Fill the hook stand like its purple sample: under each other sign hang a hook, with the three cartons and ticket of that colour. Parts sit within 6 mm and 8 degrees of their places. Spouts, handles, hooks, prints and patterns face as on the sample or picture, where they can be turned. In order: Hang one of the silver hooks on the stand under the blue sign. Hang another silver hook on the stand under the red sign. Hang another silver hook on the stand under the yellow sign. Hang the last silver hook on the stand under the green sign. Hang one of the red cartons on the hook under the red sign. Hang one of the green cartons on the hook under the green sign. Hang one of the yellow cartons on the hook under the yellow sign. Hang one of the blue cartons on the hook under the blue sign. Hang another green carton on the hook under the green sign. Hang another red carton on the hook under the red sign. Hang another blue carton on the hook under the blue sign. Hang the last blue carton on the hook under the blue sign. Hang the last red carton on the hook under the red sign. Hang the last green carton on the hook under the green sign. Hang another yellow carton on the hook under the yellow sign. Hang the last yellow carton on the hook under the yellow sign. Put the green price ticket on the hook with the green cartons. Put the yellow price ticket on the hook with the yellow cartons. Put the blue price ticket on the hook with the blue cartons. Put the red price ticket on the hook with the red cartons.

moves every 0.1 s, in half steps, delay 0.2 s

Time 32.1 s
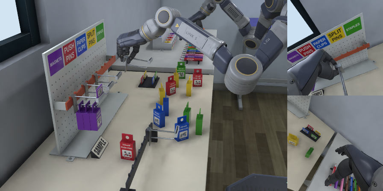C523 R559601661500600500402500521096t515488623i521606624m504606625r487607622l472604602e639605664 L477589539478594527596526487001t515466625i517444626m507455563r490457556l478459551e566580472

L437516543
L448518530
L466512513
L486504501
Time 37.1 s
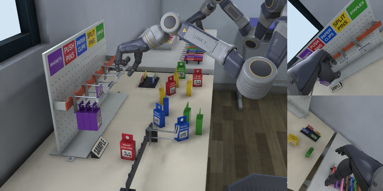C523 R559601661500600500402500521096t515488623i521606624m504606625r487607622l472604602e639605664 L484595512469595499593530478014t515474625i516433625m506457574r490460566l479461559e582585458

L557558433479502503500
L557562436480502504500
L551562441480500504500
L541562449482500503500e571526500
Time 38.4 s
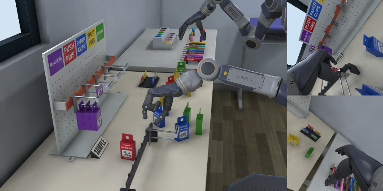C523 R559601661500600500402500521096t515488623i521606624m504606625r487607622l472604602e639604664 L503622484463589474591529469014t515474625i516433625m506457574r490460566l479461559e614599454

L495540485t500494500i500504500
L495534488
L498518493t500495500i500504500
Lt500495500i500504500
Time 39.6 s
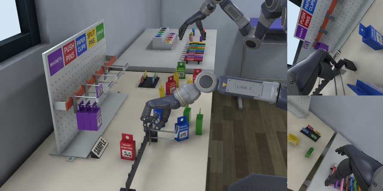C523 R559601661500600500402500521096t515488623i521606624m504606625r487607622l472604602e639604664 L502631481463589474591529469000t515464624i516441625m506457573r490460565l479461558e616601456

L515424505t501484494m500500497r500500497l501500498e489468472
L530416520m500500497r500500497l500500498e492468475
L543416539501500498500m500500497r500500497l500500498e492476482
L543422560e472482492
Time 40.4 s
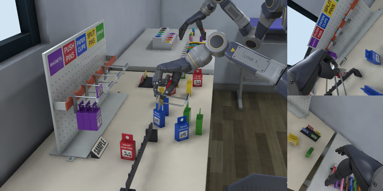C523 R559601661500600500402500521096t515488623i521606624m504606625r487607622l472604602e639605664 L512602496463590476591529470000t515463624i516441625m506456566r490460558l479460553e604592451

L487466605m500499498r500499499l500499499e389474544
L478472605501502498500e391470557
L471476604e399470566
L465480602503500500500i503515494r499498499e408470574
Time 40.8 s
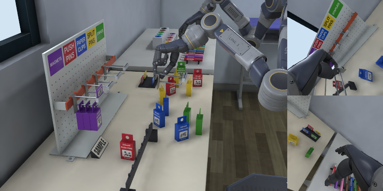C523 R559601661500600500402500521096t515488623i521606624m504606625r487607622l472604602e639604664 L510594519464590476591528470000t515463624i516441625m506455563r490459557l478459551e581586460

L460484602e420470579
L454488600e430470585
L448490598503502500500e441472584
L443494594e453474583
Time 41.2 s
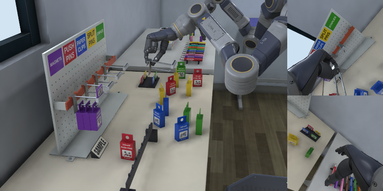C523 R559601661500600500402500521096t515488623i521606624m504606625r487607622l472604602e639604664 L501590541465591478591528470000t515464624i517442625m506455563r490457556l478458551e563579477

L439498590e460472584
L433502585e467472585
L430504579503502500500e474474586
L428508572t502484494i502513495e482476582
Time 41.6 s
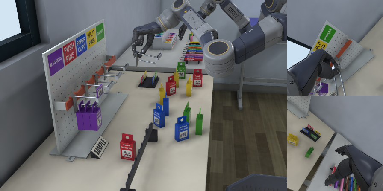C523 R559601661500600500402500521096t515488623i521606624m504606625r487607622l472604602e639605664 L488590562466592479591527470000t515464624i517442625m506455563r490457556l478458551e553573496

L428514562e488478582
L438516542e494484566
L451514524e498488546
L472510508
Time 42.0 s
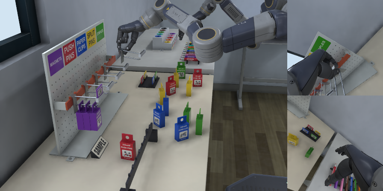C523 R559602661500600500402500521096t515488623i521606624m504606625r487607622l472604602e639605664 L472592578467592479592526470000t515464624i517442625m506455563r490457556l478458551e550568513

hold
hold
hold
hold
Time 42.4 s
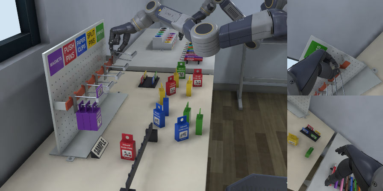C523 R559602661500600500402500521096t515488623i521606624m504606625r487607622l472604602e639605664 L467594580466592480591527470000t515464624i517442625m506455563r490457556l478458551e550567516

hold
L501500496
hold
L501498496
hold
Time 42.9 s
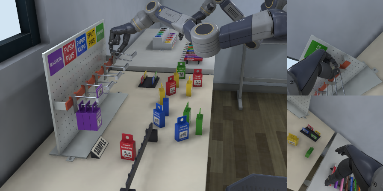C523 R559602661500600500402500521096t515488623i521606624m504606625r487607622l472604602e639605664 L467594580466592480591527469000t515464624i517442625m506455563r490457556l478458551e550567515

hold
L503498497501494498500t503484494i501513495
L503498497501488498500
L501498498498486499500
L503498500498486499500
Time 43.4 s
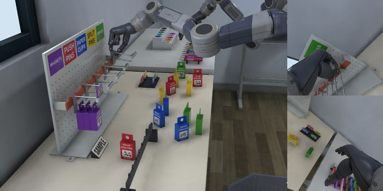C523 R559601661500600500402500521096t515488623i521606624m504606625r487607622l472604602e639605664 L467594579467592479592527472000t516464624i517442625m506455563r490457556l478458551e550567517

L501498498498488499500
L501498498498488499500
L490504499
L479510503
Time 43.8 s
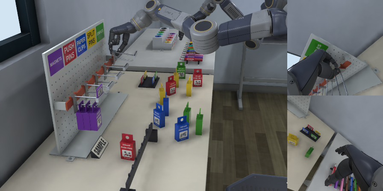C523 R559602661500600500402500521096t515488623i521606624m504606625r487607622l472604602e639605664 L467594579470592475595526481000t517464624i516442625m506455563r490457556l478458551e551565522

L483512501
L497512500
L503514497
L501518496500500503500
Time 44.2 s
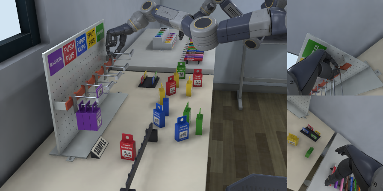C523 R559601661500600500402500521096t515488623i521606624m504606625r487607622l472604602e639605664 L464596580471592474595525483001t515464624i517442625m506455563r490457556l478458551e551565525

L503516497502500504500
L505516497502500504500
L503514497496498505500
L503510497492498503500
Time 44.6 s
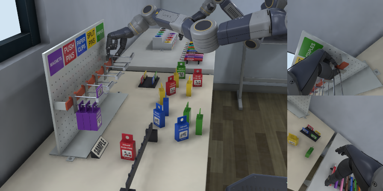C523 R559602661500600500402500521096t515488623i521606624m504606625r487607622l472604602e639605664 L464600580470592475595527483000t515464624i516442625m506455563r490457556l478458551e552567524

L501504498
L503502497499500502500
L503500497
hold
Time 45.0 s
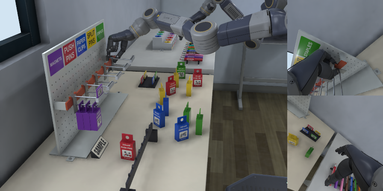C523 R559602661500600500402500521096t515488623i521606624m504606625r487607622l472604602e639605664 L464602580468590471595528483000t515464624i516442625m506455563r490457556l478458551e552568525

Lt503488496i501510496
Lt501496499i500503499
Lt500501500i500499500
Lt500502500i500498500
Lt500503500i500497500
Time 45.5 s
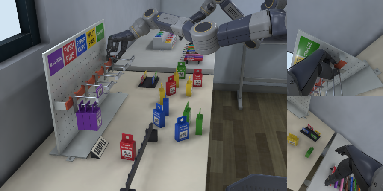C523 R559602661500600500402500521096t515488623i521606624m504606625r487607622l472604602e639605664 L464602580468590471594528483001t515464624i516440625m506455563r490457556l478458551e552568525

Lt501504500i500496500
Lt501507500i500495500m500502503r500502504l501502502
Li499497500m500502505r500501504l501503503
Lt500504500m500502508r500502507l500502505
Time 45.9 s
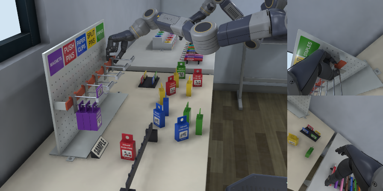C523 R559602661500600500402500521096t515488623i521606624m504606625r487607622l472604602e639605664 L464602580468590471594528483007t515468624i516436625m506455563r490457556l478458551e552568525

Li499499500m500500503r500500504
Lm500500502r500500504l501500503
Lm500500502r500500502l501500502
L501496498m500500502r500500502
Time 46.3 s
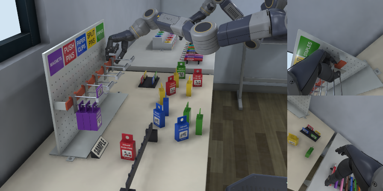C523 R559602661500600500402500521096t515488623i521606624m504606625r487607622l472604602e639605664 L464602580468590471594528483012t515473624i515433625m506457569r490459563l478461556e552568525

L505480504m500500502l500500502
L511462509m500500502r500500501
L525448511r500501501e493474505
L536442507m500499502
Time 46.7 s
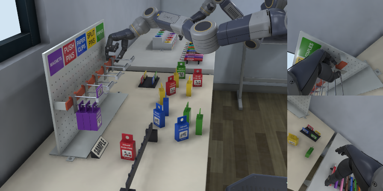C523 R559602661500600500402500521096t515488623i521606624m504606625r487607622l472604602e639605664 L465598581468590471594528483013t515473624i515433625m506458572r490459565l479461559e552566526

L554444496
L567452486
L571476479
L566500478
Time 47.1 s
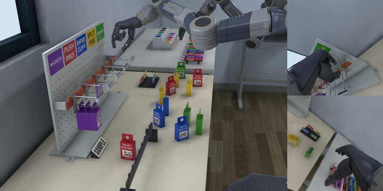C523 R559602661500600500402500521096t515488623i521606624m504606625r487607622l472604602e639605664 L476586581467590471594529483013t515473624i515433625m507457574r490460566l478461559e550564521

L552516482
L537522487e501514483
L521516491
hold
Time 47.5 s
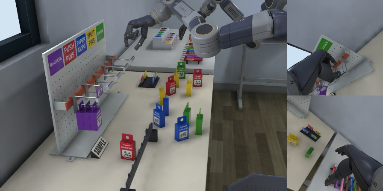C523 R559601661500600500402500521096t515488623i521606624m504606625r487607622l472604602e639605664 L487588578467590471594529483013t515473624i515433625m507457574r490460566l478461559e551568514

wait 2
Lt500501500i500498501m500499501
Lt500509502i500489503m499499512
Lt500523502i503476502m498485535
Lt500532500i506469499m497457547
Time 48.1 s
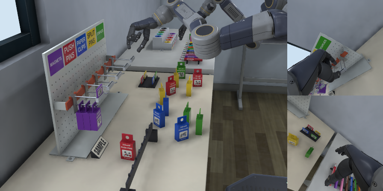C523 R559601661500600500402500521096t515488623i521606624m504606625r487607622l472604602e639605664 L488589578468590471594528483015t515474624i515431626m507457575r490460566l478461559e551568514

Lt500529497i506475497m499443536
Li506486496m502458514
Li503494498m503476501
Lm502490499
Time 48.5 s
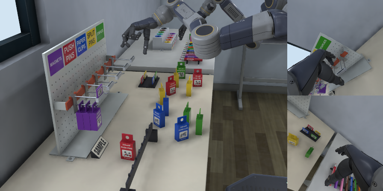C523 R559602661500600500402500521096t515488623i521606624m504606625r487607622l472604602e639605664 L488589578468590471594528483089t515508624i521398625m504409626r490460566l478461559e551568514

hold
L511504502504500498500t500492501i500514501m500511500
L529512512508500497500t500489501i500516501
L547520519515500495500t500486501i501514501m500512500
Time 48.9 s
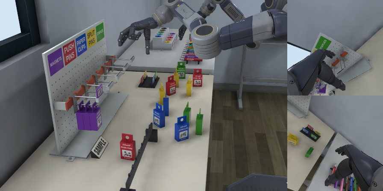C523 R559602661500600500402500521096t515488623i521606624m504606625r487607622l472604602e639605664 L488589578468590471594528483096t515512623i523394624m507394625r490460566l478461559e551569514

L563524522523502491500t500488500m500512500
L572526520529502488500t500490500i500506500m500505500
L577528518533502486500i500504500m500505500e517546480
L581528516534500485500i500504500m500503500e521548478
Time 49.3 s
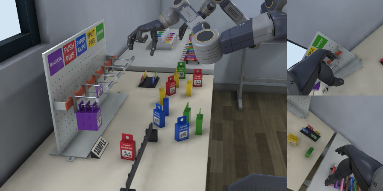C523 R559602661500600500402500521096t515488623i521606624m504606625r487607622l472604602e639605664 L499594583473595484596525486068t515495624i524412626m506412625r490460566l478461559e553577512

L582528515534500485500t500496500i500501500e527554481
L583528513534502485500t500499500i500501500m500502500e533558480
L583526513534502487500t500495500i500503500m500503500e537560479
L585526512534502487500t500501500i500501500m500501500e542562478
